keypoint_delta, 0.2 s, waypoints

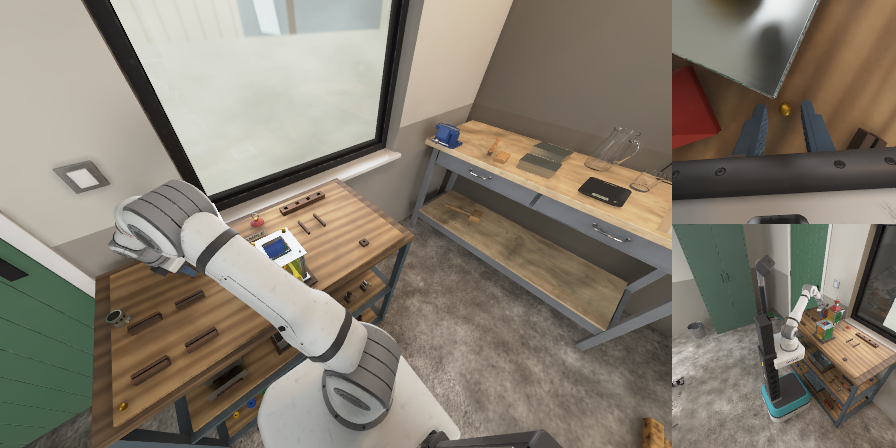R -510 657 439, 10 97 24, 91 0 -40, 32. Base. Camera 707, 0 70 72, 100 0 0

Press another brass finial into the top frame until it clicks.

R501511500 B500500500
